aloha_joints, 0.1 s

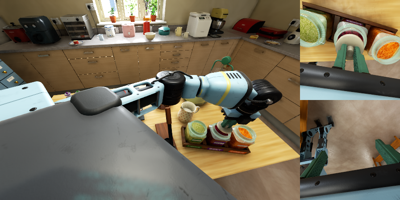R joints 17 103 9 116 -67 107 -151, 285 -460 351, -23 0 -97, 0 -100 0, 110. L joints 96 -6 -86 51 -98 90 -86, 540 -56 185, -1 0 -100, 60 -80 0, 17. Torso joints 494. Base. Head 42 46. Camera 104 54 619, 52 46 -72, 67 -74 0
[1.681, -0.109, -1.494, 0.893, -1.717, 1.568, -1.505, 0.15, 0.294, 1.798, 0.153, 2.028, -1.163, 1.865, -2.641, 1.00, 0.494, 0.000, 0.000, 0.000, 0.732, 0.804]

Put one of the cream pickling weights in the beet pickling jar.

[1.682, -0.113, -1.493, 0.888, -1.717, 1.567, -1.506, 0.09, 0.294, 1.798, 0.153, 2.028, -1.162, 1.865, -2.641, 1.00, 0.494, 0.000, 0.000, 0.000, 0.731, 0.804]
